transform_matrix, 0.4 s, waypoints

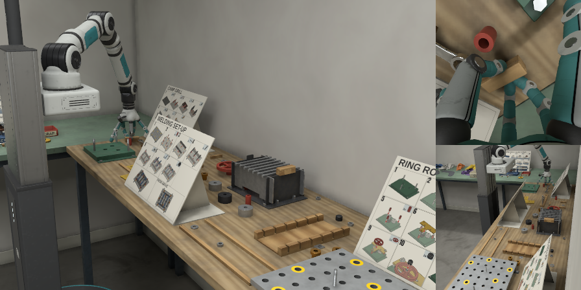R 476 424 24, 0 0 -100, 22 98 0, 16, tips 0 -18 146, 97 -32 142, 6 14 145, -7 14 144, -99 -32 140. Base. Camera -387 -1833 654, 50 82 -27, 85 -52 1
matrix: -0.976 0.218 0.001 0.476 0.218 0.976 -0.002 0.424 -0.001 -0.001 -1.000 0.024; gripper: 0.016; thumb: 0.000 -0.018 0.146; index: 0.097 -0.032 0.142; middle: 0.006 0.014 0.145; ring: -0.007 0.014 0.144; little: -0.099 -0.032 0.140
base: 0.000 0.000 0.000

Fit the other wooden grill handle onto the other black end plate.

matrix: -0.976 0.218 0.001 0.476 0.218 0.976 -0.001 0.424 -0.002 -0.001 -1.000 0.070; gripper: 0.001; thumb: 0.000 0.014 0.121; index: 0.095 -0.031 0.143; middle: -0.002 -0.014 0.126; ring: 0.000 -0.010 0.129; little: -0.093 -0.030 0.144
